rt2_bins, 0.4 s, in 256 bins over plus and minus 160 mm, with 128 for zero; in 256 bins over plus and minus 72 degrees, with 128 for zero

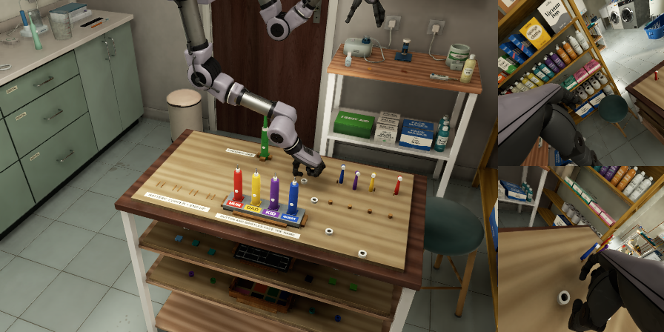R 457 -197 52, 1 0 -100, 93 35 1, 20, tips 16 22 109, 23 71 110, 5 44 74, -11 40 66, -27 38 60. L 520 278 461, 0 0 -100, -100 0 0, 96, tips 15 12 123, 26 -105 124, 5 -106 125, -16 -106 122, -40 -102 103. Base. Camera 679 -1402 953, -28 77 -58, 94 35 0

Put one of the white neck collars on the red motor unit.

0 122 132 121 128 129 140 200 128 128 128 128 128 128 128 128 128 128 128 128 128 128 128 128 128 128 128 128 128 0 128 128 128 128 128 128 128 128 128 128 128 128 128 128 128 128 128 128
